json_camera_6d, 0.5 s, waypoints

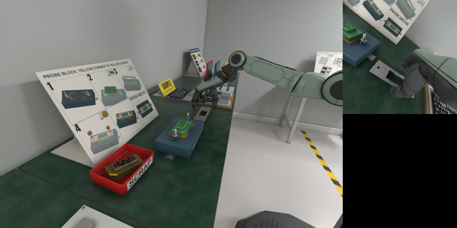R 157 -26 827, -3 92 40, -93 -17 33, 42, tips 20 14 149, 20 98 150, 8 53 89, -13 49 80. Camera 353, 3 -91 -40
{"arm": {"position": [0.157, -0.026, 0.827], "rotation": [-0.370, 0.365, -0.854, -0.929, -0.171, 0.328], "gripper": 0.042, "thumb": [0.020, 0.014, 0.149], "index": [0.020, 0.098, 0.150], "middle": [0.008, 0.053, 0.089], "ring": [-0.013, 0.049, 0.080]}}

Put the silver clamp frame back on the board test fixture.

{"arm": {"position": [0.157, -0.010, 0.834], "rotation": [-0.370, 0.363, -0.855, -0.929, -0.172, 0.329], "gripper": 0.030, "thumb": [0.020, 0.022, 0.149], "index": [0.020, 0.088, 0.150], "middle": [0.008, 0.053, 0.089], "ring": [-0.013, 0.049, 0.080]}}
